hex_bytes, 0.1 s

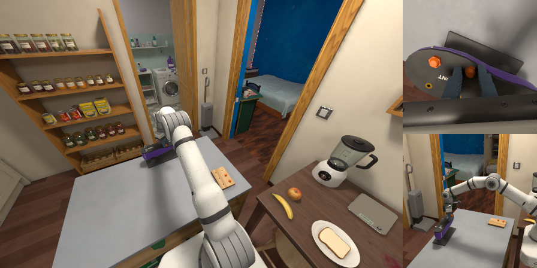R -252 641 716, 0 100 0, -54 0 -84, 25. Base. Camera 791, 0 61 79, 100 0 0

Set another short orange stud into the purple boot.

80480978A800800800C5D800800800
